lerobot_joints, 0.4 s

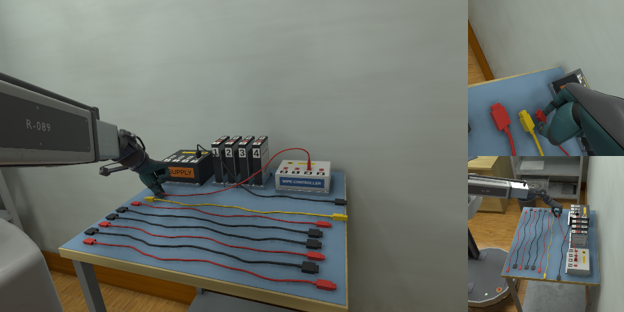R joints -22 71 99 -27 -37 15, 674 200 15, 9 -28 -95, 95 32 0, 0, tips 13 37 122, 16 63 122, 7 33 78, -8 30 71, -16 30 62. Torso joints 700. Base. Camera 1 -329 386, 88 35 -31, 34 -94 -9
{"j1.pos": -22.2, "j2.pos": 70.9, "j3.pos": 98.6, "j4.pos": -27.3, "j5.pos": -36.8, "j6.pos": 14.8, "grip.pos": 0, "thumb_x.pos": 13.3, "thumb_y.pos": 36.6, "thumb_z.pos": 121.7, "index_x.pos": 15.8, "index_y.pos": 63.3, "index_z.pos": 122.4, "middle_x.pos": 6.5, "middle_y.pos": 33.2, "middle_z.pos": 78.4, "ring_x.pos": -8.3, "ring_y.pos": 29.5, "ring_z.pos": 71.2, "little_x.pos": -16.4, "little_y.pos": 30.4, "little_z.pos": 61.6, "t1.pos": 700.2, "forward.pos": 0.0, "left.pos": 0.0, "turn_left.pos": 0.0}

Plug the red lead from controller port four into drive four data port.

{"j1.pos": -15.4, "j2.pos": 71.4, "j3.pos": 97.4, "j4.pos": 4.5, "j5.pos": -34.9, "j6.pos": -5.9, "grip.pos": 0, "thumb_x.pos": 15.3, "thumb_y.pos": 44.5, "thumb_z.pos": 118.8, "index_x.pos": 16.9, "index_y.pos": 55.3, "index_z.pos": 120.4, "middle_x.pos": 6.6, "middle_y.pos": 32.9, "middle_z.pos": 73.8, "ring_x.pos": -8.2, "ring_y.pos": 29.1, "ring_z.pos": 66.8, "little_x.pos": -16.8, "little_y.pos": 30.6, "little_z.pos": 60.0, "t1.pos": 700.1, "forward.pos": 0.1, "left.pos": -0.1, "turn_left.pos": 0.0}
